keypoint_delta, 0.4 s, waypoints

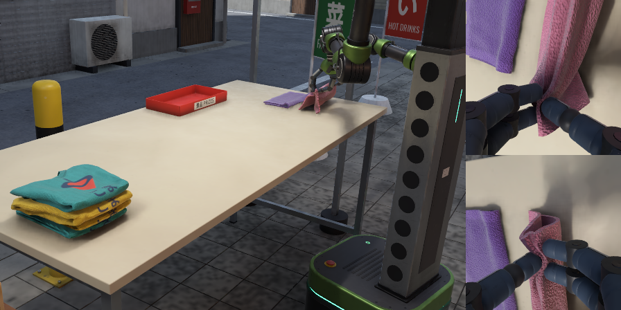R 475 505 2327, -29 94 19, 80 35 -49, 0, tips 0 -10 143, 12 8 144, -12 7 144. L 370 505 2163, -41 88 26, 81 48 -34, 0, tips 0 7 142, 12 -9 145, -12 -9 145. Base. Camera 603, 1 35 94, 100 -4 0

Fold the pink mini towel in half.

R518521490514507488508502492t500516492i500489496m500489495 L518520488511506493510508494t500485493i500514494m500513494 B500500500
